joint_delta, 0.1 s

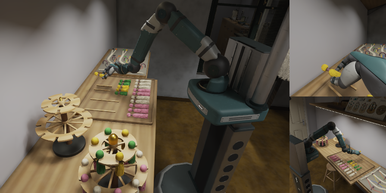R joints 42 49 109 -43 57, 571 -416 120, 78 -2 -63, 9 -99 14, 9, tips 15 30 124, 15 63 125, 7 45 63. Torso joints 708. Base. Camera 568 741 658, -20 -83 -51, -98 20 6

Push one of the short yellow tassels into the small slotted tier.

R450500522426547491t501513496i502488496m500500500 B500500500
